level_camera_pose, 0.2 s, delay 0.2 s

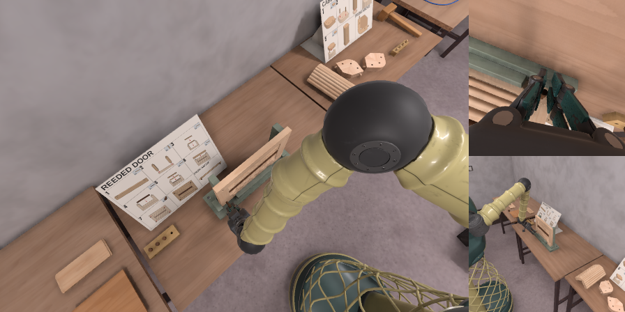R -27 893 139, -25 84 48, -75 14 -64, 12. Base. Camera 952, -3 92 39, 100 3 0
R493723285475584548425514436012 B500500500

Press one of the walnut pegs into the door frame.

R490723288475584548425514436000
